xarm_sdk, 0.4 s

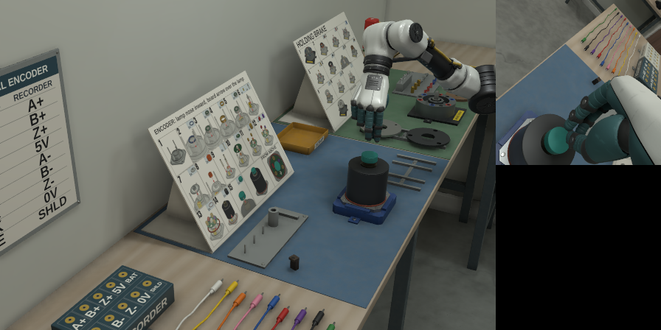R 465 -287 195, 0 0 -100, 50 86 0, 0, tips 15 40 124, 24 52 126, 6 53 125, -10 43 58, -22 41 51. Base. Camera 1015 934 797, -18 -87 -46, -98 20 0
arm.set_servo_cartesian([464.6, -287.4, 194.8, 179.9, 0.0, 149.7])
arm.set_gripper_position(0)
arm.move_thumb(14.8, 39.6, 123.8)
arm.move_index(23.8, 52.2, 125.5)
arm.move_middle(5.6, 52.9, 125.0)
arm.move_ring(-10.2, 42.6, 57.9)
arm.move_little(-22.4, 41.0, 51.5)
base.move(0.0, 0.0, 0.0)

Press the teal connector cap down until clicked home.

arm.set_servo_cartesian([432.8, -261.5, 248.0, 179.9, -0.1, 149.7])
arm.set_gripper_position(353)
arm.move_thumb(14.9, 19.4, 124.4)
arm.move_index(24.1, 74.2, 125.8)
arm.move_middle(6.1, 74.1, 125.6)
arm.move_ring(-10.2, 40.4, 64.5)
arm.move_little(-21.5, 39.3, 59.4)
